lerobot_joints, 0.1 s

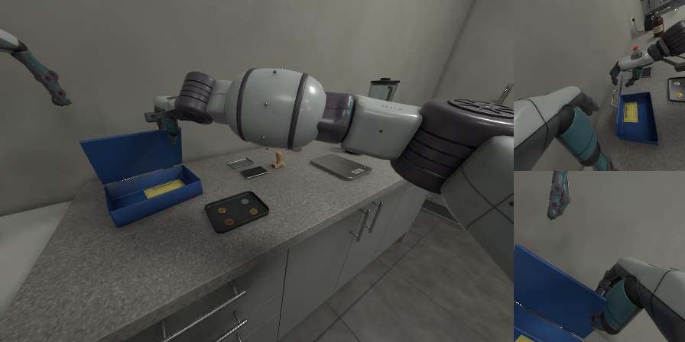R joints 137 2 -85 88 -132 38 -124, 733 441 1114, 32 49 -81, 46 67 58, 37, tips 21 29 154, 30 87 155, 6 87 155. L joints 41 90 47 106 94 -104 16, 507 583 1228, 0 0 -100, -100 0 0, 119, tips 21 14 152, 30 -130 154, 6 -130 154. Torso joints 278. Head 14 27. Camera 267 23 1257, 86 22 -45, 25 -97 0
{"right_j1.pos": 137.0, "right_j2.pos": 2.0, "right_j3.pos": -85.0, "right_j4.pos": 88.2, "right_j5.pos": -132.1, "right_j6.pos": 38.3, "right_j7.pos": -123.7, "right_grip.pos": 31, "right_thumb_x.pos": 21.4, "right_thumb_y.pos": 29.1, "right_thumb_z.pos": 153.5, "right_index_x.pos": 29.8, "right_index_y.pos": 86.8, "right_index_z.pos": 154.5, "right_middle_x.pos": 6.2, "right_middle_y.pos": 87.0, "right_middle_z.pos": 154.8, "left_j1.pos": 40.7, "left_j2.pos": 89.5, "left_j3.pos": 47.3, "left_j4.pos": 106.1, "left_j5.pos": 93.8, "left_j6.pos": -104.1, "left_j7.pos": 16.4, "left_grip.pos": 100, "left_thumb_x.pos": 21.4, "left_thumb_y.pos": 13.5, "left_thumb_z.pos": 151.9, "left_index_x.pos": 30.0, "left_index_y.pos": -129.6, "left_index_z.pos": 153.6, "left_middle_x.pos": 5.8, "left_middle_y.pos": -130.1, "left_middle_z.pos": 154.5, "t1.pos": 277.7, "pan.pos": 14.4, "tilt.pos": 26.9}

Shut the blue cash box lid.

{"right_j1.pos": 135.3, "right_j2.pos": 6.2, "right_j3.pos": -85.3, "right_j4.pos": 95.0, "right_j5.pos": -133.9, "right_j6.pos": 39.5, "right_j7.pos": -122.3, "right_grip.pos": 32, "right_thumb_x.pos": 21.6, "right_thumb_y.pos": 29.3, "right_thumb_z.pos": 152.7, "right_index_x.pos": 29.8, "right_index_y.pos": 85.8, "right_index_z.pos": 154.5, "right_middle_x.pos": 6.3, "right_middle_y.pos": 86.9, "right_middle_z.pos": 154.9, "left_j1.pos": 40.6, "left_j2.pos": 89.6, "left_j3.pos": 47.3, "left_j4.pos": 106.1, "left_j5.pos": 93.8, "left_j6.pos": -104.1, "left_j7.pos": 16.3, "left_grip.pos": 100, "left_thumb_x.pos": 21.4, "left_thumb_y.pos": 13.5, "left_thumb_z.pos": 151.9, "left_index_x.pos": 30.0, "left_index_y.pos": -129.6, "left_index_z.pos": 153.6, "left_middle_x.pos": 5.8, "left_middle_y.pos": -130.1, "left_middle_z.pos": 154.5, "t1.pos": 277.7, "pan.pos": 14.4, "tilt.pos": 26.8}
